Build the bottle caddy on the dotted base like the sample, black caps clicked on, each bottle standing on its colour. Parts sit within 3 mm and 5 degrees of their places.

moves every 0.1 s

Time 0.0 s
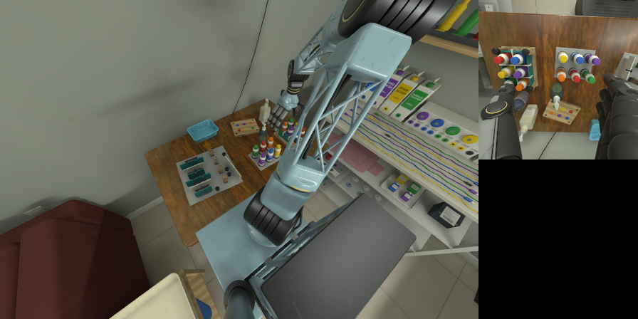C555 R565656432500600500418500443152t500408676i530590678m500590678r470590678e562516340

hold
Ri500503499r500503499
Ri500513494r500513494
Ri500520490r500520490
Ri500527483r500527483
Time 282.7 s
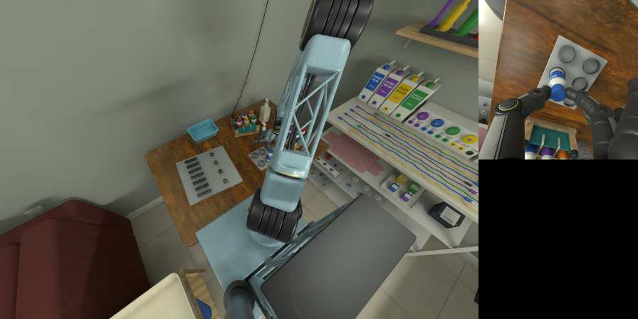C555 R553705413497600502418496557020t500477675i530620661m500520677r470619662e553529366

Ri500492506m500456474r500492506
Rt500529486i500492506m500457476r500492505
Rt500528487i500492505m500459478r500492505
Rt500527487i500492505r500492505
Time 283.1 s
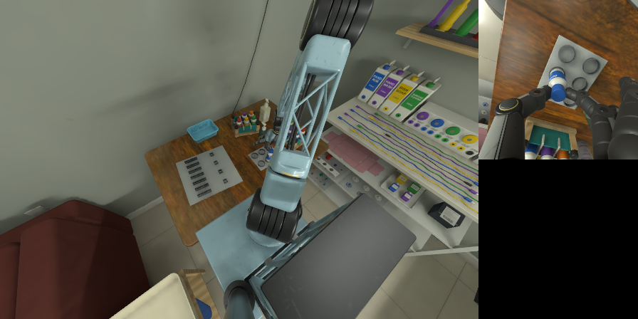C555 R553705413497600503418496557019t500478675i530610668m500520677r470608670e552529366

Rt500527488i500492505r500492505
Ri500492505m500460479r500493504
R500495500i500492504r500496502
R500486500t500526488i500493504
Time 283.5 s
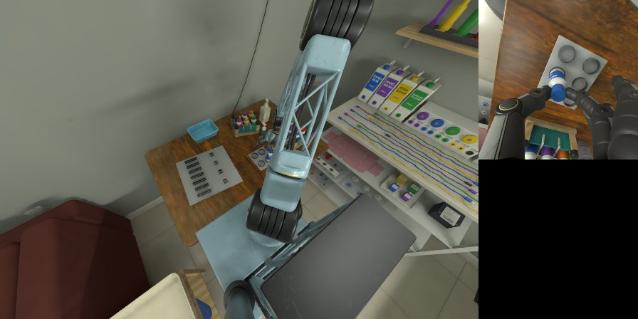C555 R553704413497600502418496557019t500478675i530600674m500520677r470600674e552529365

R497477505i500494503m500461479r500498501
R491472513r500498501
R484469524
R478467534499499500500m500460479
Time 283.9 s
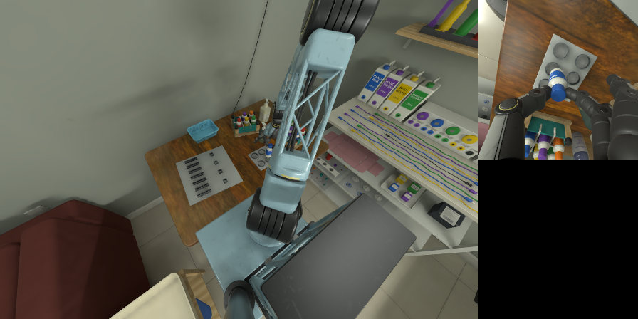C555 R549694418497600503418496557019t500478675i530595676m500520677r470598675e549524360

R474466540t500527488r500499500
R471468543500499500500
R471471544r500498500
R470473544500499500500e490504508
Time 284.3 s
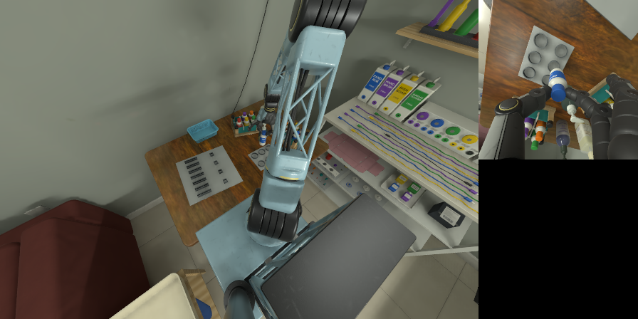C555 R538681434497600502417497556019t500478675i530595677m500520677r470596676e542523360

R470475545500498500500e491507511
R470477546e489509514
R469478547e486511516
R469480547501499500500t500526488m500461480r500499501e486513519
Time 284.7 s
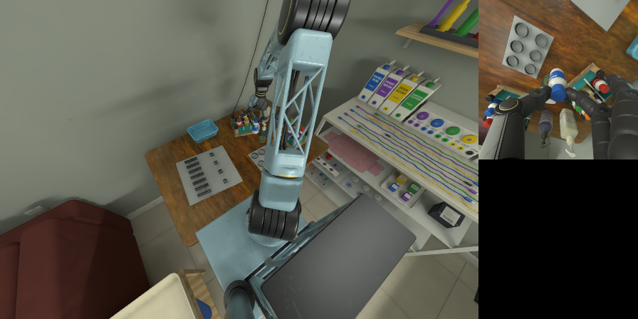C555 R526672453497600502416497555019t500478675i530595677m500520677r470595676e538526365

R469483548
R468486548501498500500
R467490549
R467493549
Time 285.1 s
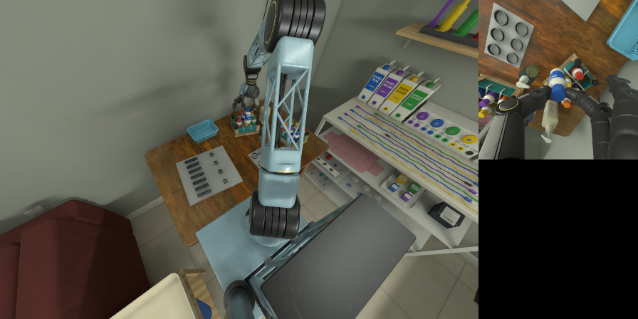C555 R513666472498600502415497553019t500478675i530595677m500520677r470594677e532534375

R468500549501499500500
R468509548
R471520543501499501500
R477530534501499501500
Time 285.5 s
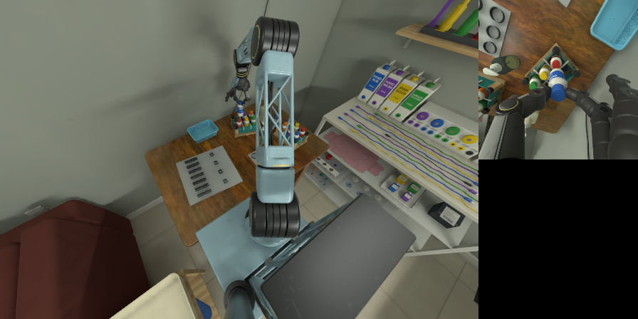C555 R500669491497600502415497552019t500478675i530595677m500520677r470594677e524549388

R486534522
R492533513
R496526506
R499519502
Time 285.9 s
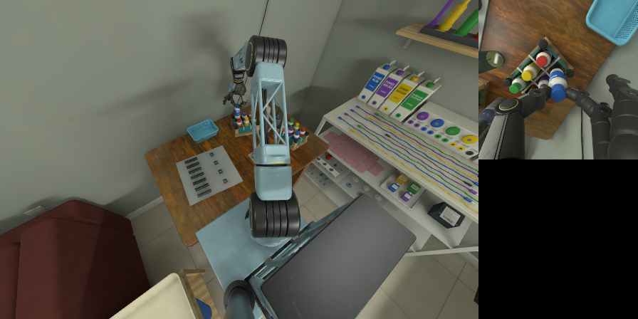C555 R496681498497600502414496552019t500478675i530595677m500520677r470594677e521561395

R500511500
hold
hold
hold
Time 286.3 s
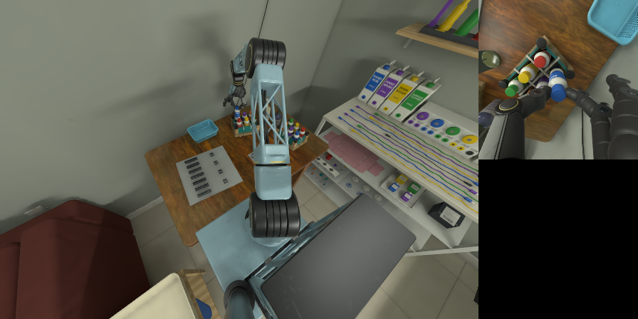C555 R496684498497600502414496552019t500478675i530595677m500520677r470594677e521562396

hold
hold
R500508500
R500517500499500501500
R500525500
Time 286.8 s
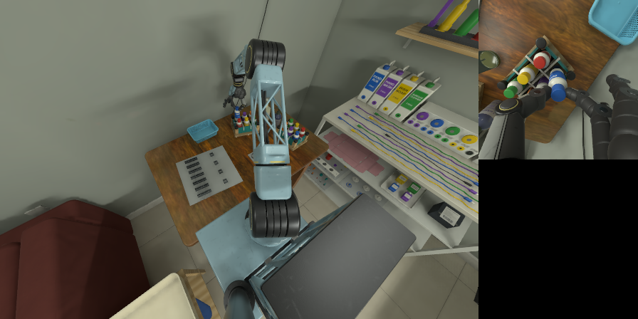C555 R496688498496600502414496552019t500478675i530595677m500520677r470594677e522564397

R501527500
R500527499500500500500
R500526500
R500521500
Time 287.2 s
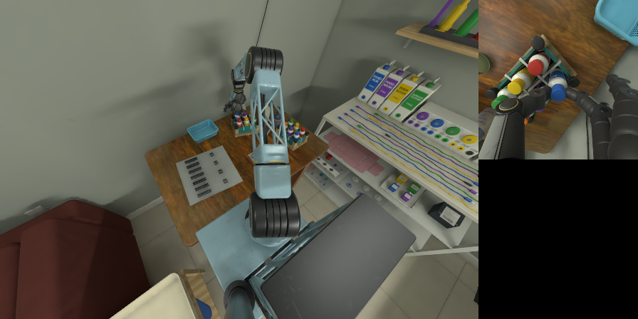C555 R496699498496600501414496552019t500478675i530595677m500520677r470594677e521570400

R500514500
R500507499
hold
hold
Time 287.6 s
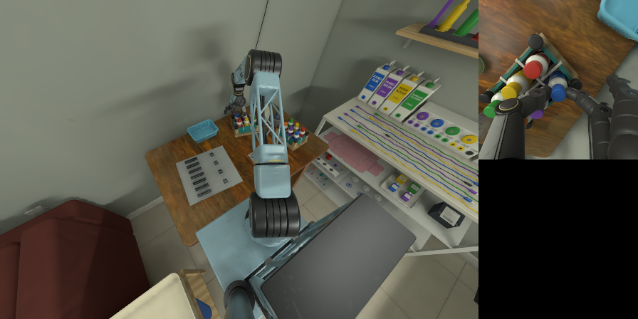C555 R496702498496600501414496552019t500478675i530595677m500521677r470594677e521572401

hold
R500500500
hold
hold
hold
R500499500
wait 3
R500500500t500519492m500471487
Rt500506498m500491497
Rt500499500m500500501
Rm500501500
Rt500499500
Rm500500499
Rt500497500m500502500
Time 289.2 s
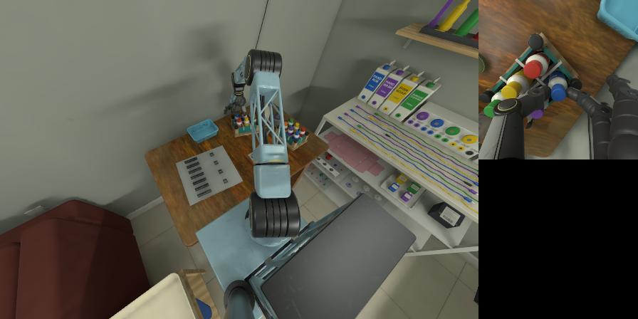C555 R496702498496600501414496552024t500475675i530595677m500523678r470594677e521572401

Rt500496500m500503500
hold
Ri500509496r500509496
R500498500i500517491m500501500r500517491
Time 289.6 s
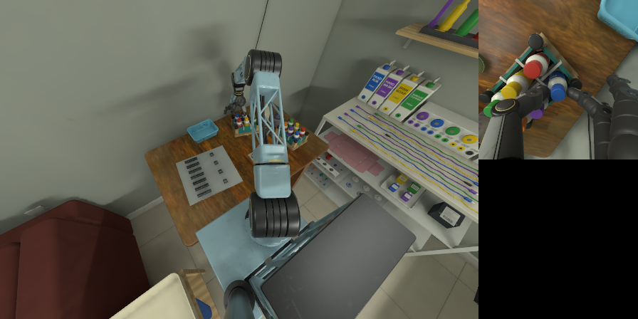C555 R496702498496600501414496552031t500472675i530597676m500526678r470596676e521572401

R500493500t500499500i500521487m500501500r500521487
R500485500t500497500i500518487m500503500r500519487
R500473499t500494500i500512491m500506500r500513490
R500464499t500491500i500508493m500509500r500508493
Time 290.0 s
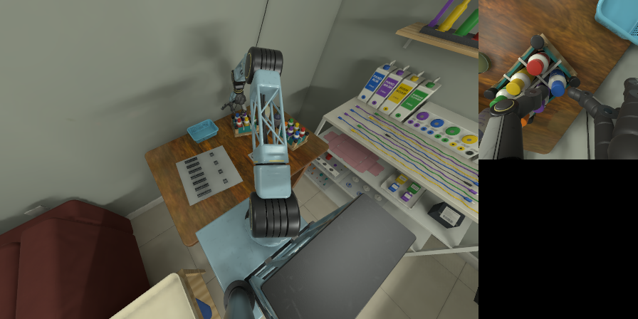C555 R496697498496600501414496552036t500469675i530620661m500529678r470621660e522569400

R500459500t500491500m500509500
R500462500i500502498r500503497
R500467501i500503497r500503497
R500473500i500503497r500503497
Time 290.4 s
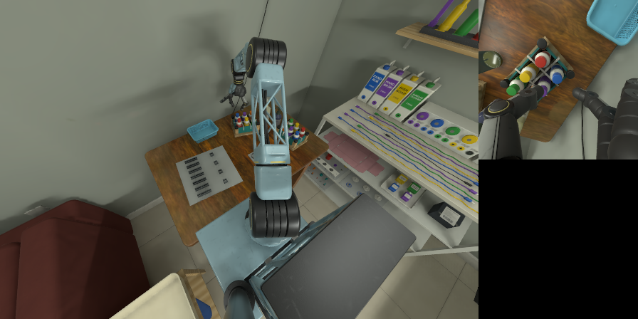C555 R496681498496600502414496552053t500461675i530620661m500537678r470619662e522561396

R500479500i500503497r500503497
R500486500i500503497r500506494
R500493500i500506495
hold
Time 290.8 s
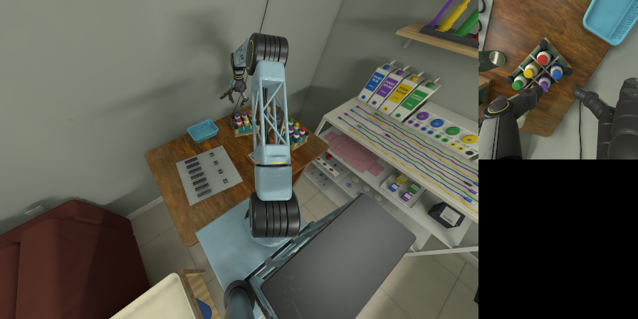C555 R496675498496600502414496552054t500460675i530619662m500538678r470618663e522558394

Ri500505496
R500500500i500503497
hold
hold
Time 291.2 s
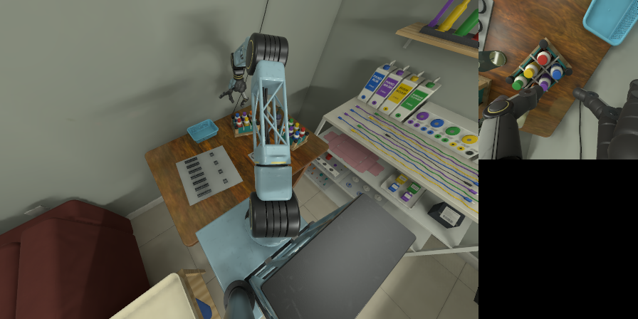C555 R496675498496600501414496552054t500460675i530624657m500538678r470619662e522558394

hold
hold
hold
hold
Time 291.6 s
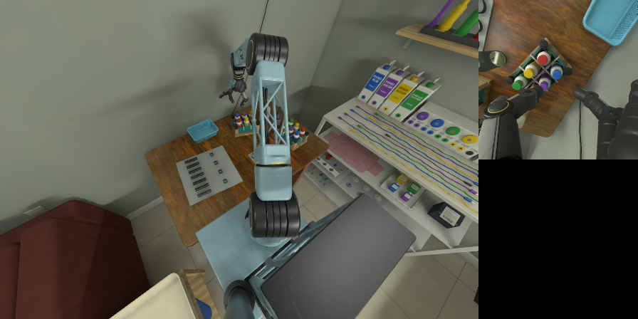C555 R496675498496600501414496552054t500460675i530625657m500538678r470619662e522558394

hold
hold
hold
hold
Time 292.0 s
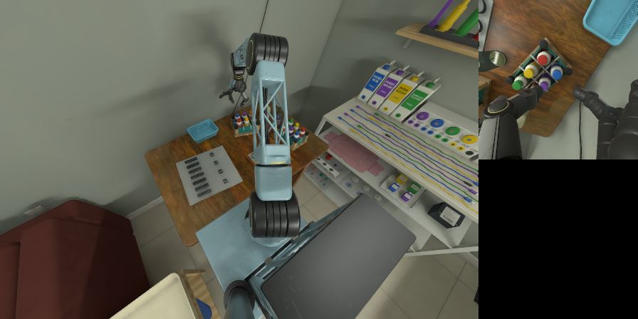C555 R496675498496600501414496552054t500460675i530625657m500538678r470619662e522558394

done
